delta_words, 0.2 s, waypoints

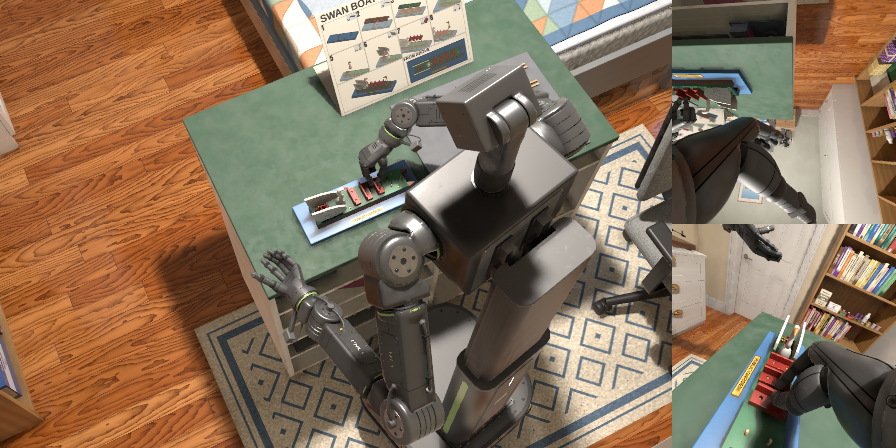R 48 1789 1011, 4 94 -34, -94 -8 -32, 0, tips 13 29 104, 14 46 106, 6 38 52, -9 36 47, -18 35 43. L -212 1630 704, -85 -28 45, -12 -72 -68, 81, tips 13 10 103, 18 -89 104, 3 -90 105, -11 -90 102, -24 -88 86. Base. Camera 1866, -2 90 44, 100 3 0

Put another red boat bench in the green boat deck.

R right 1 up 54 away 10 cw 1 open 8t500495500i499508500m500497503r500499501l500500502 L down 2 tipaway 0t500500500i500500500m500500500r500500500l500500500 B500500500
